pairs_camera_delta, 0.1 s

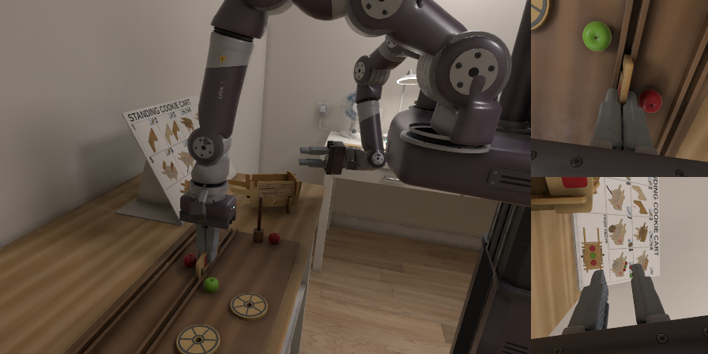R 117 -64 1128, -100 -4 -7, 7 -89 -46, 28. L -114 151 715, -7 94 33, -97 -15 21, 6. Base. Camera 432, 7 -94 -33

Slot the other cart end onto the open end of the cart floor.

R: position x=+0 y=+0 z=+0 | L: position x=+1 y=-9 z=-2 rotation rx=+0.0 ry=-0.9 rz=-0.4 grip=-1 | base forward=+0 left=+0 turn_left=+0.0
